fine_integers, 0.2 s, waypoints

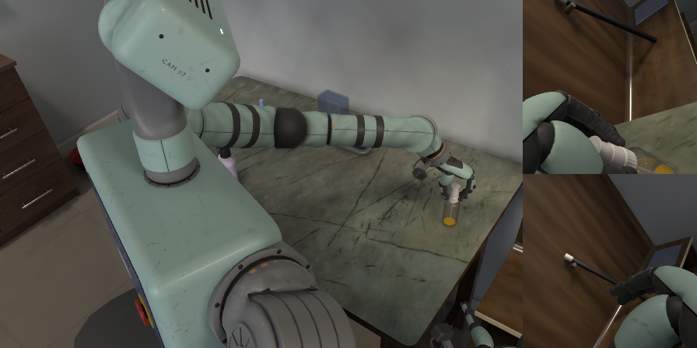R 386 -240 194, 76 62 -16, 61 -78 -14, 81, tips 13 -10 103, 18 89 104, 3 90 105. L 636 56 93, 0 0 -100, -78 62 0, 18, tips 13 -20 105, 18 -51 106, 4 -52 106. Base. Camera -68 -456 887, 31 70 -64, 85 -50 -14
38627,-24019,19400,-19909,-5533,-16042,8060,1260,-1034,10330,1784,8897,10428,338,8961,10529,63596,5615,9298,-13685,28254,-62,1845,1265,-2026,10452,1766,-5092,10556,357,-5169,10564,0,0,0

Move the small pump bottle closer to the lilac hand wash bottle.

38594,-23945,19414,-19908,-5542,-16053,8060,1258,-1031,10331,1785,8896,10429,337,8961,10529,63616,5636,11489,-13830,28253,-94,120,1372,-3586,10122,1727,-4441,10242,345,-4568,10313,-1,-17,4
